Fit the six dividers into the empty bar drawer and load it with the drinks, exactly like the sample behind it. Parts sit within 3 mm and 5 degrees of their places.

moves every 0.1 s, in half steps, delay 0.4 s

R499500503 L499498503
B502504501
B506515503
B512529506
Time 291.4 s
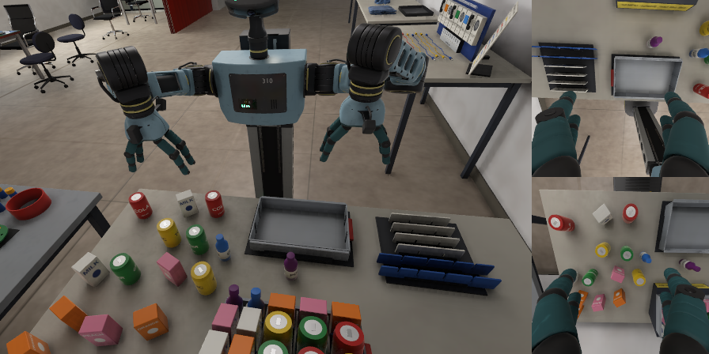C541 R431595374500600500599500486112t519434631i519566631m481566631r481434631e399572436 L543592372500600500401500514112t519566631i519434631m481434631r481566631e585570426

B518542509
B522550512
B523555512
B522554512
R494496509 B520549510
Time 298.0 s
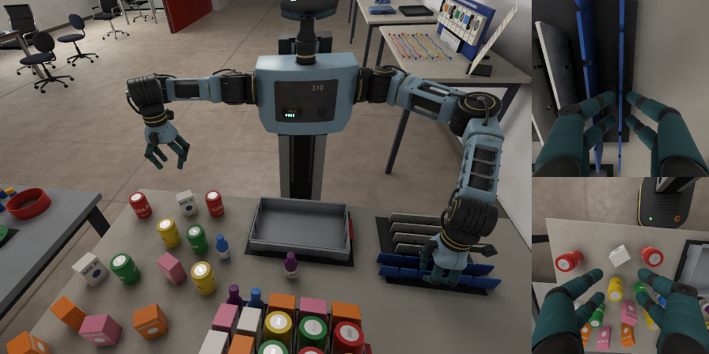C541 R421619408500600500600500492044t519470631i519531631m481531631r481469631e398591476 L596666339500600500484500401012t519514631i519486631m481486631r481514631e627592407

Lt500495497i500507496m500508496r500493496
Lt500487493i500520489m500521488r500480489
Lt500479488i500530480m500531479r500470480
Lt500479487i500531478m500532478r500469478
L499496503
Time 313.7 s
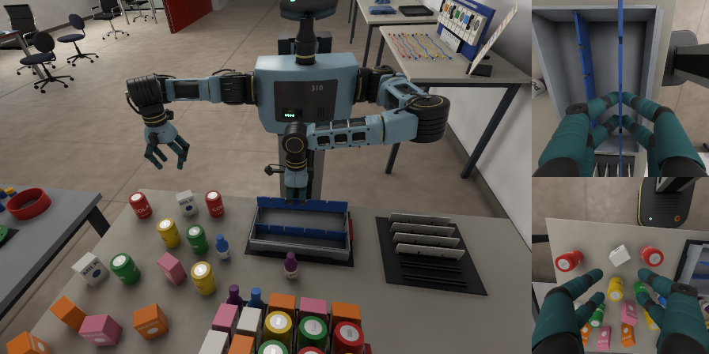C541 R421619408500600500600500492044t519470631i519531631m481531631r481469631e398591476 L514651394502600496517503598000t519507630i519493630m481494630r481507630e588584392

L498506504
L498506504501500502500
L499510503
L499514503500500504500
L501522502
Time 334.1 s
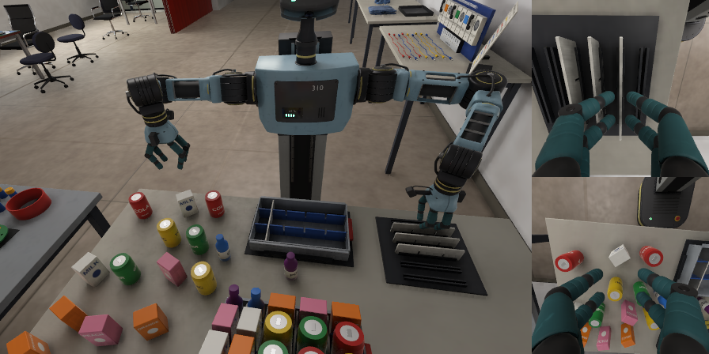C541 R421619408500600500600500492045t519470631i519531631m481531631r481469631e398591476 L607661375500600500517500599015t518516631i519485631m481485631r481515631e649591438

hold
hold
Lt500495500i500506500m500506500r500496501
hold
Lt500495500i500506500m500506500r500496500
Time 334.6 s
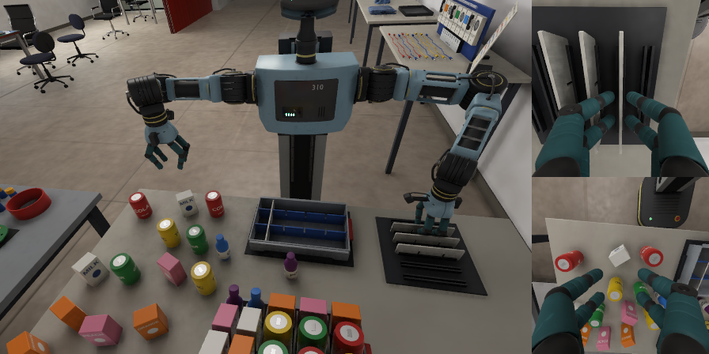C541 R421619408500600500600500492045t519470631i519531631m481531631r481469631e398591476 L607666375500600500517500599015t518516631i519485631m481485631r481515631e649591437

Lt500495500i500506500m500506500r500494500
Lt500495500i500506500m500506500r500494500
Lt500499499i500502499m500502499r500499499
Lt500492496i500514493m500514493r500487494
Lt500484491i500526484m500526484r500475485
L499496503t500478487i500533477m500532477r500468478
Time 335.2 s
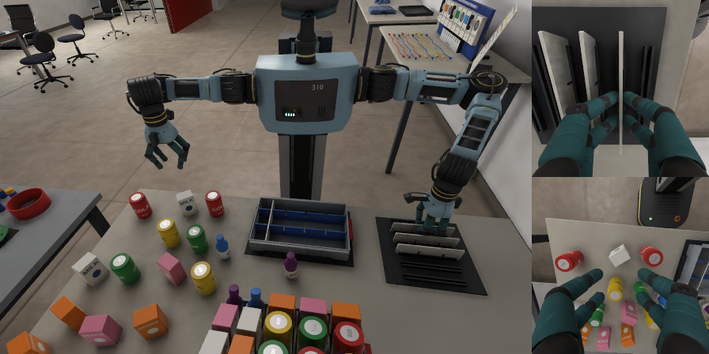C541 R421619408500600500600500492045t519470631i519531631m481531631r481469631e398591476 L607666375500600500517500599002t518509631i519491632m481492632r481510632e649591437

L499480503i500531478
L497458502500498500500
L478428502500490500500t500480488
L452410507500478500500
L409422511502462499500
L374450515502446499500e464468426
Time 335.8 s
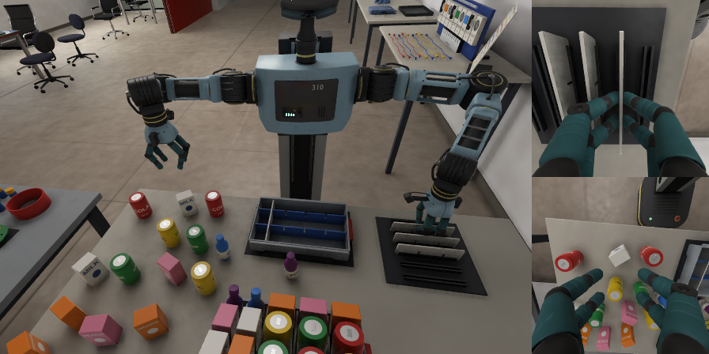C541 R421619408500600500600500492045t519470631i519531631m481531631r481469631e398591476 L607665376500600500517500599000t518507630i519494631m481494631r481508631e649591437

L347476518503434498500
L337490520501428497500
L333496522501428497500
L333500522499428498500e397472388
L333500522500428500500e385474396
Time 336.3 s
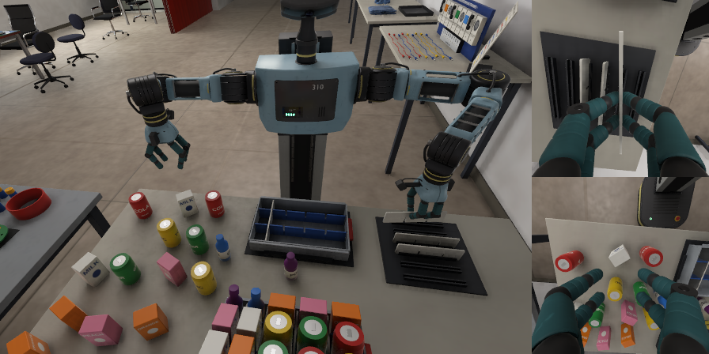C541 R421619408500600500600500492045t519470631i519531631m481531631r481469631e398591476 L595651377500600500499500600000t518507630i519494631m481494631r481508631e647588432

L333500522500428500500
L333500522500428500500
L333500522499428498500
L333500522499428498500
L333500522497428499500
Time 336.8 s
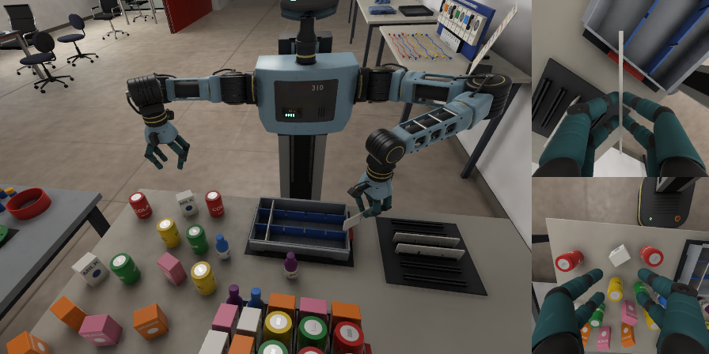C541 R421619408500600500600500492045t519470631i519531631m481531631r481469631e398591476 L561649380503600501450501586000t518507630i519494631m481494631r481508631e629581409

L340500522497430499500e345498474
L354500521497436499500
L387506516497450499500
L419510512498464501500
L457510507497480502500
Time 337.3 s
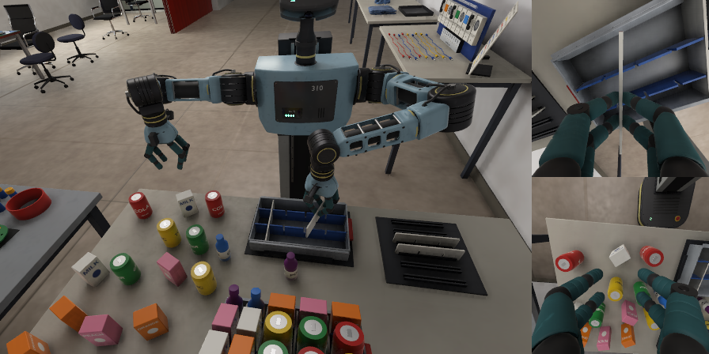C541 R421619408500600500600500492045t519470631i519531631m481531631r481469631e398591476 L527650384505600503414503550000t518507630i519494631m481494631r481508631e598580395

hold
hold
hold
hold
L504500502502500506500t500481490i500531478
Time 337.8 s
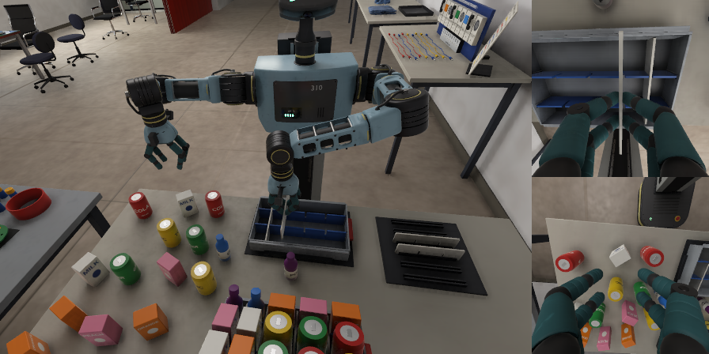C541 R420620408500600500600500492045t519470631i519531631m481531631r481469631e398591476 L504651387505600504402505518000t518507630i519494631m481494631r481508631e576580393

L507504503504502509500
L507508503
L506512501503500505500
L502512496
L501510494
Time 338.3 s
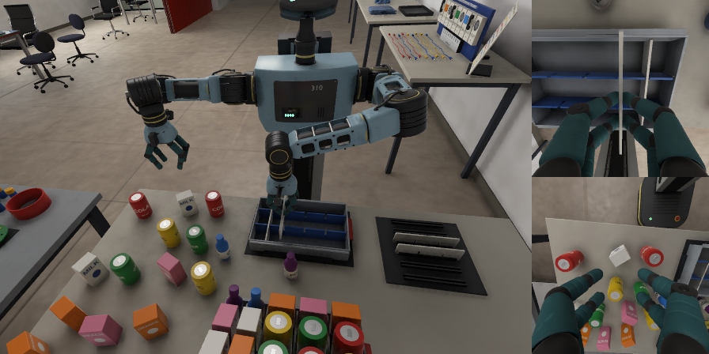C541 R420620408500600500600500492045t519470631i519531631m481531631r481469631e398591476 L503651387503600504402503517000t518507630i519494631m481494631r481508631e576581393

L500506496497500499500
L502506499
L502510503494500502500
L503518505494500502500
L503526505494500502500
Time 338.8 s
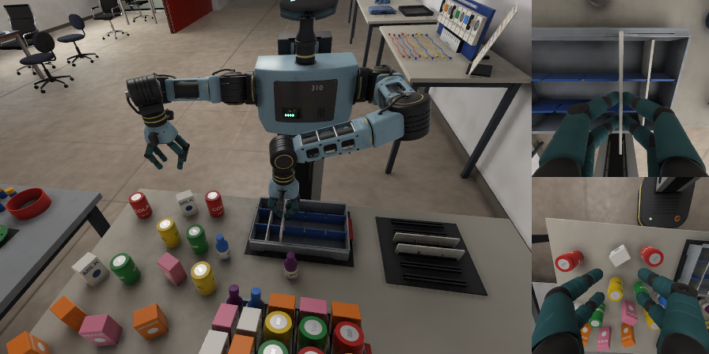C541 R421619408500600500600500492045t519470631i519531631m481531631r481469631e398591476 L503654387500600506402499517000t518507630i519494631m481494631r481508631e578582393

L503530505494500502500
L503530505
L502526503
L502530503
L502532503
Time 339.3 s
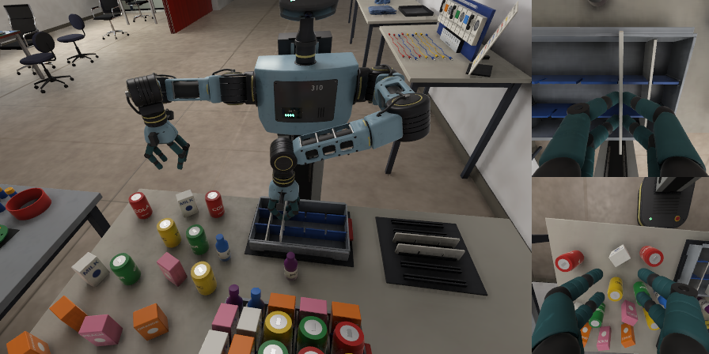C541 R421619408500600500600500492045t519470631i519531631m481531631r481469631e398591476 L503657387500600502402500518000t518507630i519494631m481494631r481508631e578583393

L499530503
L499520503
L499512503
hold
hold
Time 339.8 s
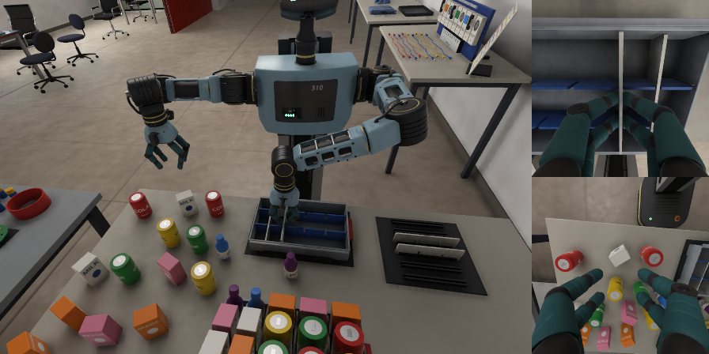C541 R421619408500600500600500492045t519470631i519531631m481531631r481469631e398591476 L504664387500600500402500517000t518507630i519494631m481494631r481508630e577586393

hold
Lt500485492i500525484m500525484r500476485
Lt500495498i500509496m500509496r500491496
Lt500501500i500499500m500499500r500501500
Lt500503500i500497500m500497500r500503500
L502502503t500505500i500496500m500496500r500505500
Lt500507500i500493499m500493499r500506500
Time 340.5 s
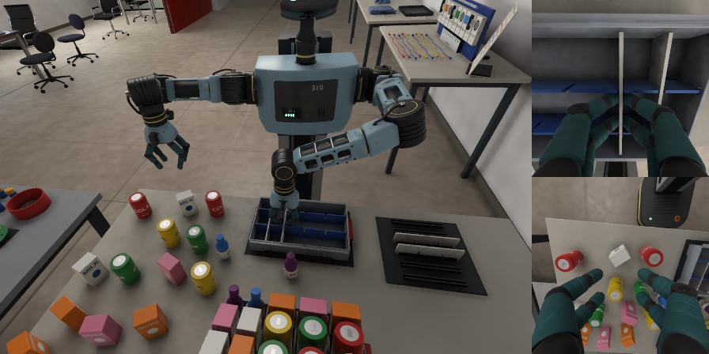C541 R421619408500600500600500492045t519470631i519531631m481531631r481469631e398591476 L504665387500600500402500517000t518507630i519493631m481494631r481508630e577587393

Lt500504501m500493500
Li500496500m500496500
L503496501i500499500m500499500
L503482501
L503462501
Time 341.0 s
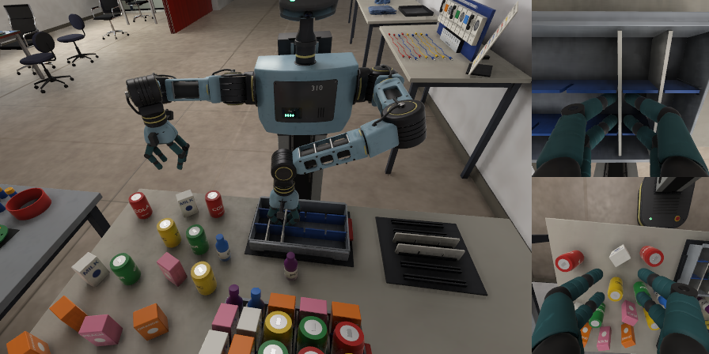C541 R420620408500600500600500492045t519470631i519531631m481531631r481469631e398591476 L503666387500600501402500517011t518514630i519487631m481487631r481513631e577587392

L510436501500504500500
L527420497500512500500
L566434488500528500500
L608462480500546500500
L638486475499560498500
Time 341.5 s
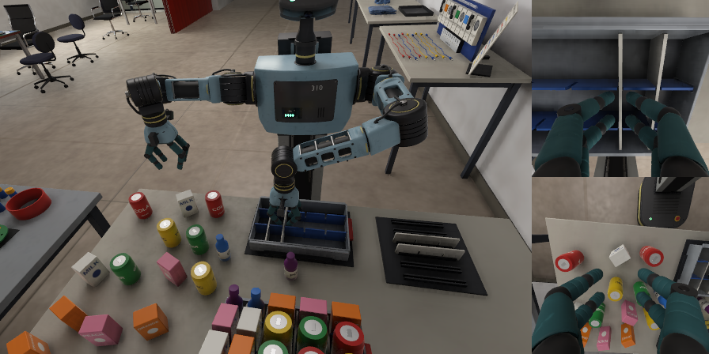C541 R421619408500600500600500492045t519470631i519531631m481531631r481469631e398591476 L504662387500600500402499518014t518515631i519485631m481485631r481515631e577586393

L651496471501566497500e632492524
L653500472501566497500e630494535
L653500472501566497500
L653500472501566497500
L653500472502568499500
